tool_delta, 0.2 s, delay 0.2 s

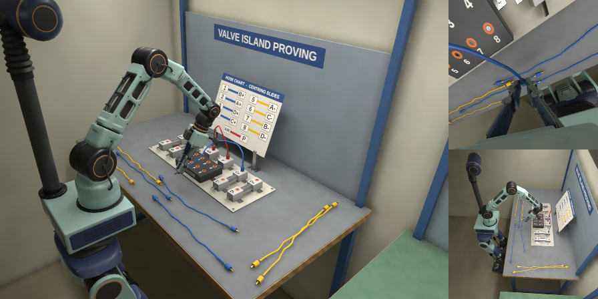R -169 789 1276, -43 89 -17, 38 1 -92, 16. Base. Camera 899, 1 48 88, 100 -2 0

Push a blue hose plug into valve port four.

R522489470497533492484 B500500500
